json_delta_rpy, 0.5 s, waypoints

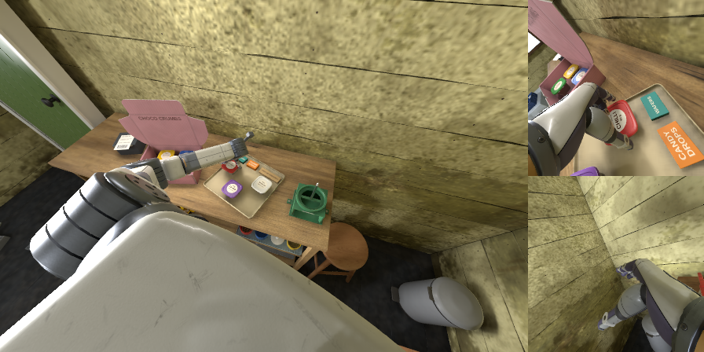R 327 -483 397, 87 32 -36, 44 -83 33, 96, tips 15 -12 123, 21 106 124, 4 106 125, -13 107 122, -28 104 102. L 486 515 62, 13 0 -99, 1 -100 0, 61, tips 15 7 125, 15 -96 127, 6 -44 74, -10 -40 66, -21 -39 59. Base. Head 36 54. Camera 109 42 753, 47 34 -81, 58 -81 0

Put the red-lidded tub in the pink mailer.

{"right": {"position": {"x": -0.1, "y": 0.0, "z": 0.0}}, "left": {"position": {"x": -0.5, "y": 0.8, "z": -5.8}, "rotation": {"roll": 0.1, "pitch": -0.1, "yaw": 0.0}, "grip": 0.56, "thumb": {"thumb_x": 0.0, "thumb_y": -11.0, "thumb_z": 0.0}, "index": {"index_x": 0.0, "index_y": 4.9, "index_z": -1.0}, "middle": {"middle_x": 0.0, "middle_y": 0.5, "middle_z": -0.1}, "ring": {"ring_x": -0.3, "ring_y": -0.2, "ring_z": -0.7}, "little": {"little_x": 0.2, "little_y": 0.0, "little_z": 0.1}}, "base": {"forward": 0.0, "left": -0.1, "turn_left": 0.0}}
